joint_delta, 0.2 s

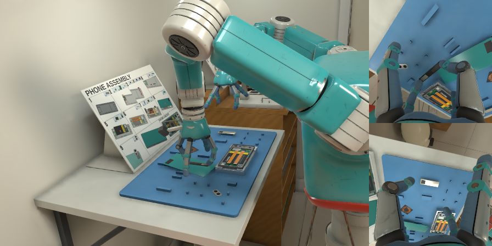R joints 102 69 -83 111 108 -85 -82, 433 -234 126, 0 0 -100, -82 57 0, 83, tips 0 -48 123, 97 0 108, 0 49 123, -95 0 110. L joints 129 46 -120 112 -58 53 67, 411 131 74, 0 0 -100, 100 -2 0, 51, tips 0 32 123, 76 0 122, 0 -32 123, -77 0 121. Torso joints 340. Base. Camera 83 892 480, 40 -85 -33, -91 -39 -9

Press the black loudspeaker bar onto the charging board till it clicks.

R500500500500500500500499t500500500i500500500m500500500r498500498 L531447516546505463588485t500493498i499500500m500511497r501500501 B500500500
